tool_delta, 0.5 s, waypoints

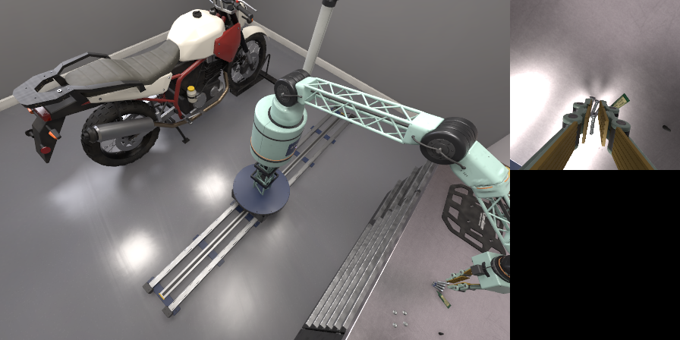R 968 1048 130, 2 100 -7, -21 -6 -98, 14. Base. Camera 2066, 8 85 53, 100 -10 0

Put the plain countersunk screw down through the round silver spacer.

R330565406474525512486 B500500500
